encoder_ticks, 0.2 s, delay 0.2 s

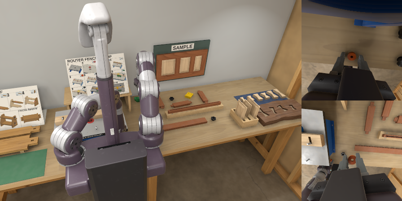R joints 9 33 18 77 1 51 -25, 524 -261 303, 1 1 -100, 27 -96 -1, 26. L joints -48 54 38 84 -3 4 46, 293 -67 21, 1 0 -100, -8 -100 0, 42. Torso joints 855. Base. Camera -682 27 1173, 77 -22 -60, -27 -96 1
2150,2419,2251,2930,2056,2634,1765,26,1504,2661,2479,2999,2014,2094,2575,42,855,0,0,2048

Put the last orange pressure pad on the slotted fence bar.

2150,2419,2251,2929,2056,2634,1765,0,1505,2678,2481,2984,2008,2087,2580,42,855,0,0,2048
